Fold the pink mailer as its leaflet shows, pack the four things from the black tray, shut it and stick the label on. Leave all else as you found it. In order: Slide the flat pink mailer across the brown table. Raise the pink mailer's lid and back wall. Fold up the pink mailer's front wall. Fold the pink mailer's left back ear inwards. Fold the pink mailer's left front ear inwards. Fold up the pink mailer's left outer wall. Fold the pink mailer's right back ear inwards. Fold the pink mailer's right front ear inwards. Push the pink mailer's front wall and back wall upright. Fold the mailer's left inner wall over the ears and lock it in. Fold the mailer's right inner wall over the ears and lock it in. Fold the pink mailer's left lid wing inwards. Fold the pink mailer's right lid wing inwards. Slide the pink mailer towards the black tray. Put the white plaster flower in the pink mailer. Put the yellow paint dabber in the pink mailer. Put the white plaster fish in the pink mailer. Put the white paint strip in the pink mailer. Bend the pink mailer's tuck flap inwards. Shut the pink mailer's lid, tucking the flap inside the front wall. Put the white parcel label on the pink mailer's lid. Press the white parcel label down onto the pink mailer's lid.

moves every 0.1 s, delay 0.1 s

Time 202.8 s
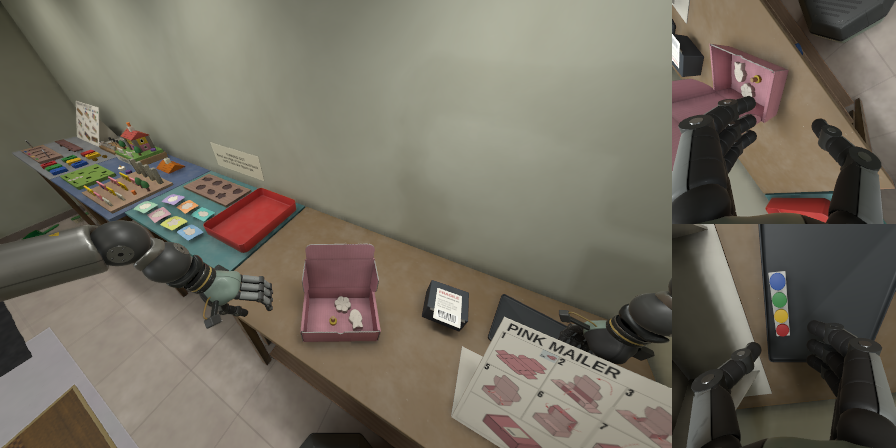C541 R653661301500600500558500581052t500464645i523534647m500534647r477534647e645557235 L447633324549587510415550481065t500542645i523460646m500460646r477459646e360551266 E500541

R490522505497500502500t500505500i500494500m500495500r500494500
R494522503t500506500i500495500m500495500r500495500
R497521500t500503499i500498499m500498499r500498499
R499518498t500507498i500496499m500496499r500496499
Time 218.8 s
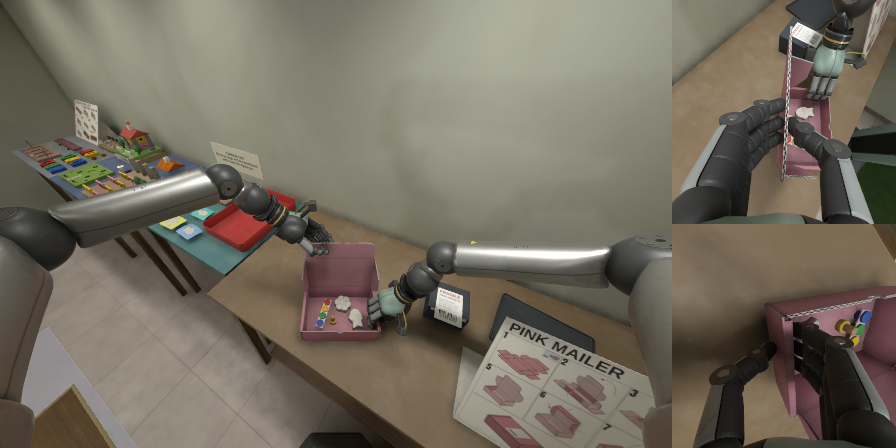C541 R530669329463593500407463499010t500482645i523509647m500510647r477509648e614564298 L491617358571570498501496400000t500509645i523493646m500493646r477494647e389555302 E500541

Rt500505498i500497499m500498499r500496498 Lt500476486i500513494m500512494r500514493
Rt500516494i500494497m500494497r500492496
Rt500525489i500489494m500490495r500487494
Rt500526487i500487493m500488494r500486493
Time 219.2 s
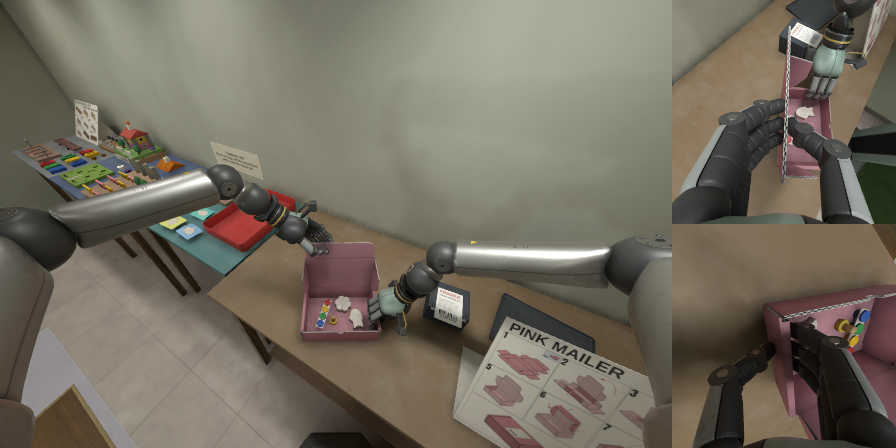C541 R530669329463593499407463499007t500483645i523507647m500507647r477507647e614564298 L491617358571570498501496400000t500509644i523494646m500494646r477494646e389555302 E500541

Ri500486493m500487494r500485493
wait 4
L499498499
hold
hold
hold
R500502499
R500504499
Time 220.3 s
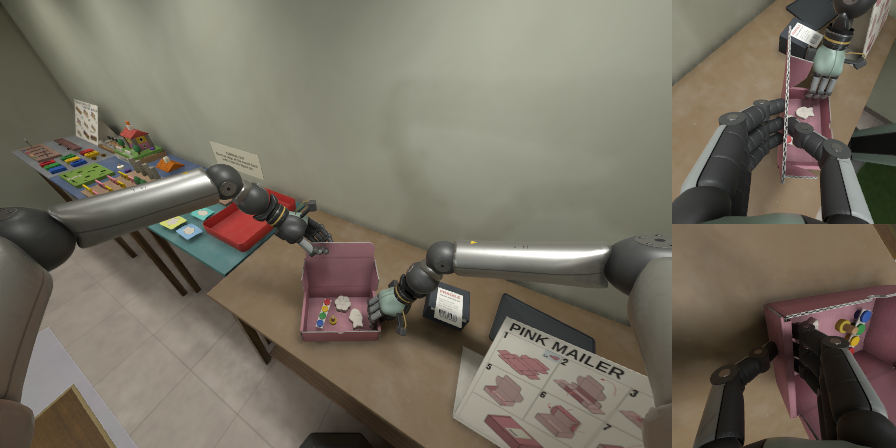C541 R530669329463593500407463499004t500485644i523507647m500507647r477507647e614564298 L491617358571570498501496400000t500509644i523494646m500494646r477494646e389555302 E500541

R500504498
hold
hold
L500499496512500500500
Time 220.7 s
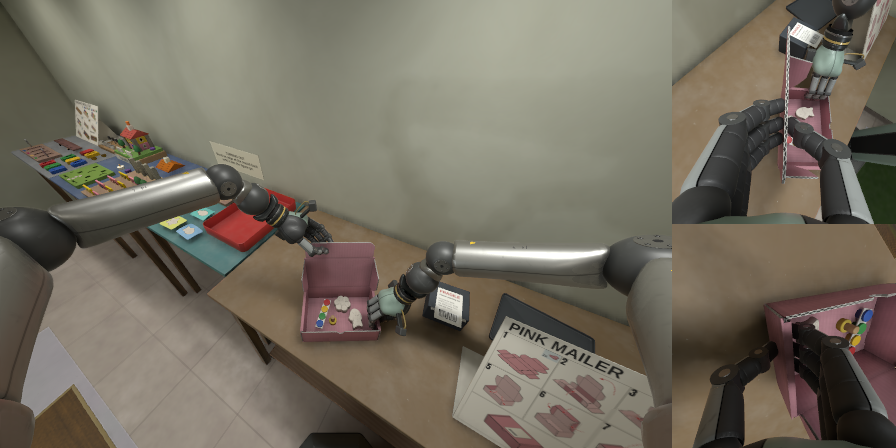C541 R530669330463593500407463499004t500485644i523507647m500507646r477507647e614564298 L491617359571570498501496400000t500509644i523494646m500494646r477494646e389555302 E500541

L500499492524500500500e477502484
L500499490528501500500
L500500491529501500500i500515493r500512495
L500502491529500500500i500517492r500510495
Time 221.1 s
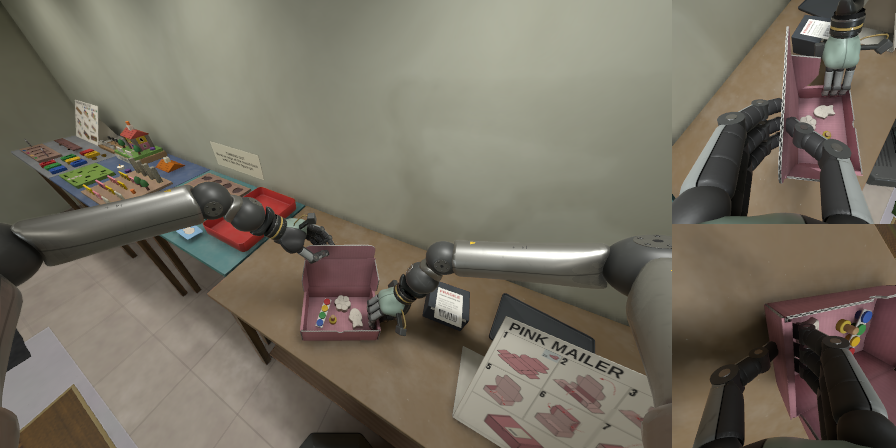C541 R530669330463593500407463499004t500486644i523507647m500507646r477507647e614564298 L491617357571567521501529404000t500509644i523491647m500494646r477497646e382556296 E500541

L500503490529500500500
R501503498500500500500 L500505489530500500500i500520491r500508496e485517480
Rt500523489i500484493m500486493 L500506489529500500500
L500508489529500501500i500523489r500506497
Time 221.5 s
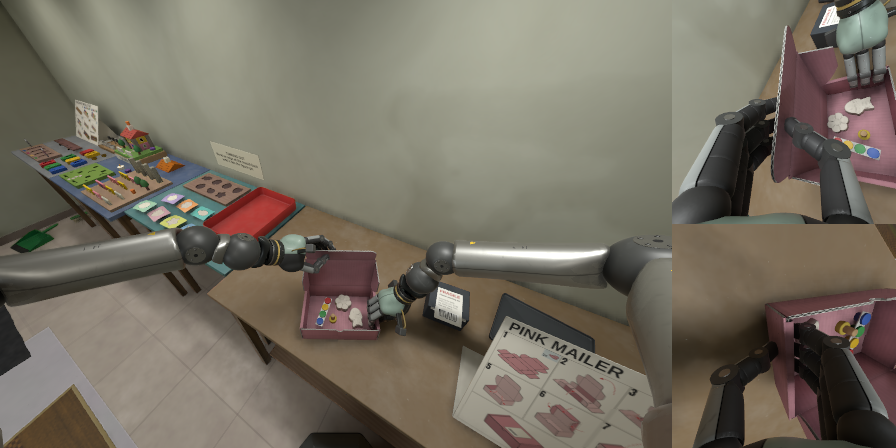C541 R530669330463593500407463499004t500486644i523508647m500507647r477507647e614564298 L491618353571552548502567426000t500508644i523488648m500493646r477498645e374563287 E500541

L501509490530501501500
L500512490530501501500
L500516491530500501500
L500523493530499501500e513542494
